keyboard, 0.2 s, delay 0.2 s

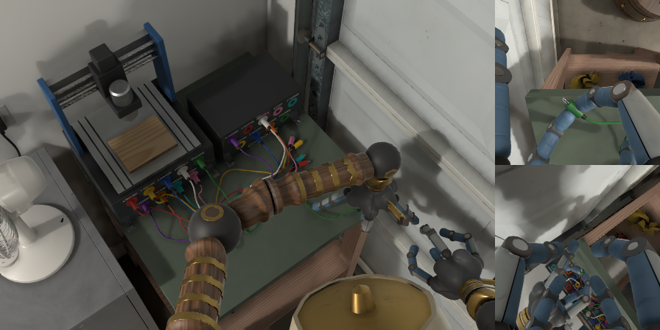R 415 1404 579, -24 50 83, -87 27 -41, 61, tips 0 -40 179, 41 0 179, 0 41 179, -40 0 179. L 268 1446 680, 0 100 0, -17 0 -98, 9, tips 0 10 163, 130 0 171, 0 -19 162, -129 0 171. Base. Camera 2301, -3 87 50, 100 3 0

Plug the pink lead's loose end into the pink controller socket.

L> f3 z2 thumb 0 4 2 middle 0 -5 2
